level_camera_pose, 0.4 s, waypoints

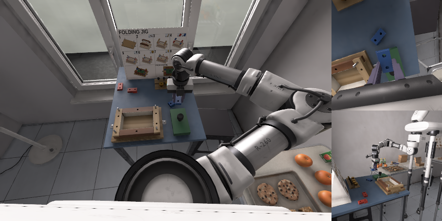R 63 498 417, 1 100 1, 100 -1 -1, 29. Base. Head 1 55. Camera 619, 0 82 58, 100 0 0
R516624354501600501600499499029 B500500500 E500500

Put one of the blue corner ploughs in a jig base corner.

R491626326500600500600500508015
